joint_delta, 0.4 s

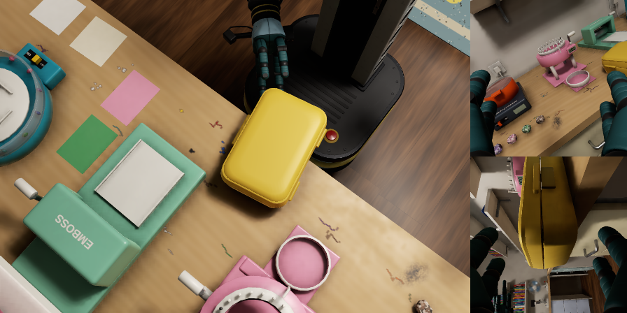R joints -27 32 -42 116 -149 -13 -26, 328 4 38, 73 69 -5, -4 -3 -100, 99, tips 19 -58 131, 19 57 131, -19 58 131, -19 -57 131. L joints -38 0 72 127 120 -77 -5, 275 430 225, 93 -37 -7, -36 -83 -43, 112, tips 19 66 131, 19 -66 131, -19 -66 131, -19 66 131. Torso joints 633. Camera 688 220 902, -21 -20 -96, -63 78 -2

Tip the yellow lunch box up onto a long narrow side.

R558452484463543534459497t500502500i500497500m500498500r500502500
